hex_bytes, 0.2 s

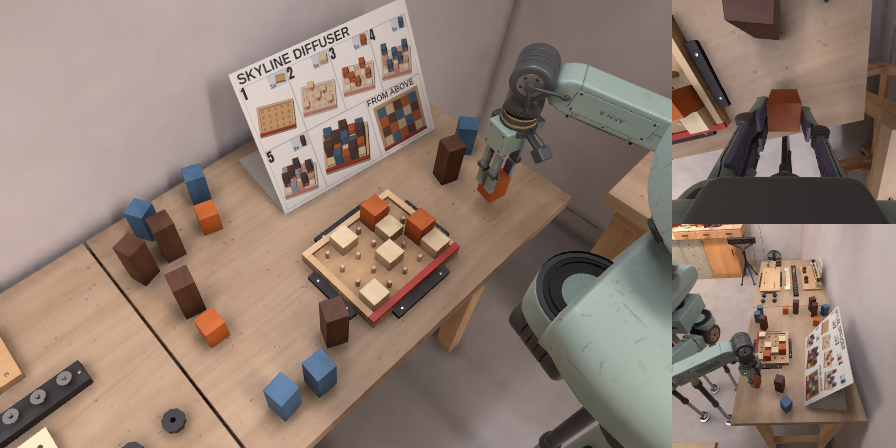R 312 787 684, 0 100 0, 88 0 47, 39. Base. Camera 1749, 0 81 59, 100 0 0

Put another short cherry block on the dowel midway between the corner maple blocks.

7D77757CC7F97FC62AC08800800800
